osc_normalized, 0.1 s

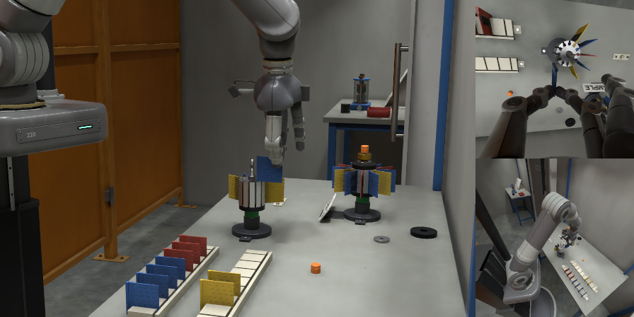R 461 359 1048, -6 12 -99, -39 91 13, 0, tips 0 -11 175, 30 94 176, 0 9 177, -30 96 176. Base. Camera 1180 -692 1296, -61 77 -20, 79 62 0

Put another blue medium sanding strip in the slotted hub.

[-0.022, 0.050, -0.004, 0.000, 0.000, 0.000, 1.00, 0.000, 0.000, 0.000, 0.000, 0.000, 0.000, 0.000, 0.000, 0.000, 0.000, 0.000, 0.000, 0.000, 0.000, 0.000]
